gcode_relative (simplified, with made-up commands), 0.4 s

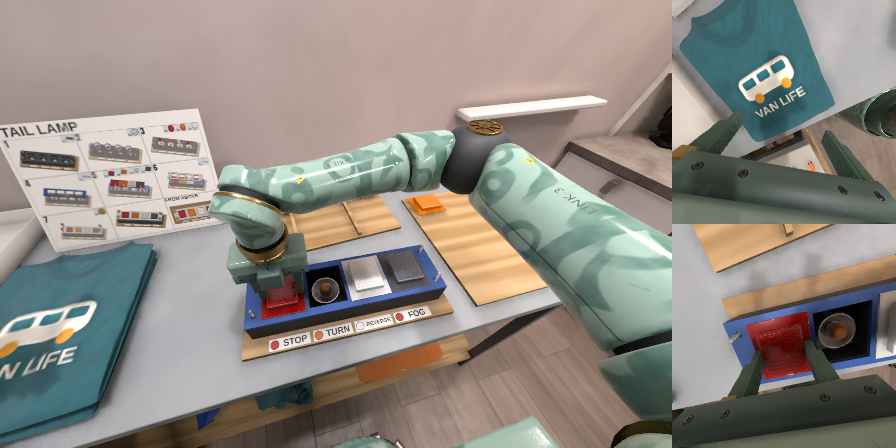R 426 28 865, 0 0 -100, -4 -100 0, 55. L 425 445 993, 0 0 -100, -66 -75 0, 110. Base. Head -14 46. Camera 202 -20 1245, 68 -17 -72, -25 -97 0

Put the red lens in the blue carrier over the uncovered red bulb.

T1 G91 G1 X0.2 Y-0.3 Z-0.6 A0.2 B0.3 C0.0 S69.9
